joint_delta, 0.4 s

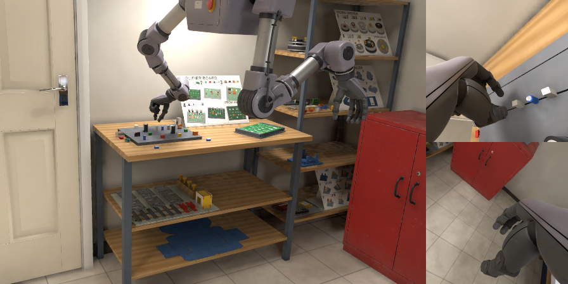R joints -15 3 140 0 -100 0, 313 -288 283, -21 -5 -98, 98 0 -21, 60, tips 15 9 125, 24 84 126, 5 84 125, -14 85 122, -36 84 110. L joints -38 44 79 10 -74 115, 44 677 82, -31 -1 -95, 33 -94 -10, 8, tips 15 -30 124, 22 -62 125, 5 -44 75, -11 -40 66, -27 -38 59. Torso joints 659. Base. Camera -774 -1264 564, 49 83 -27, 87 -50 6

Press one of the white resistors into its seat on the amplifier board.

R500496500497500497501t500500500i500500500m500499500r500501500l500500500 L566454404450538465501t500500500i500500500m500500500r500500500l500500500 B500500500
